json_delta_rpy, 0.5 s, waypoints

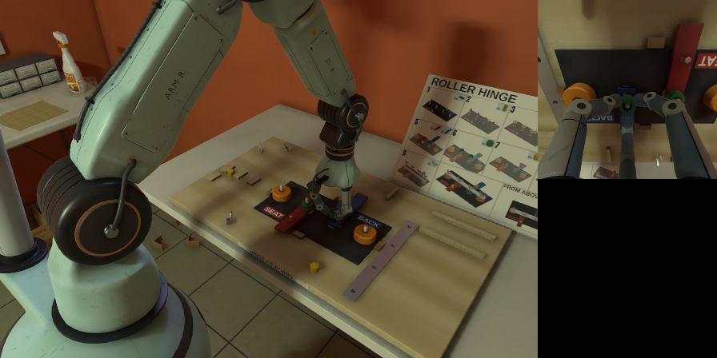R 437 -105 68, 0 0 -100, 53 85 0, 20, tips 0 -17 146, 15 9 146, -16 9 146. Base. Camera -188 -453 650, 62 54 -57, 64 -77 -4

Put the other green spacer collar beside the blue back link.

{"arm": {"position": {"x": 0.1, "y": 0.2, "z": -10.5}, "grip": 0.03, "thumb": {"thumb_x": 0.0, "thumb_y": 10.1, "thumb_z": -4.9}, "index": {"index_x": -11.7, "index_y": -6.9, "index_z": -6.6}, "middle": {"middle_x": 11.2, "middle_y": -7.6, "middle_z": -6.0}}, "base": {"forward": -0.2, "left": 0.1, "turn_left": 0.0}}
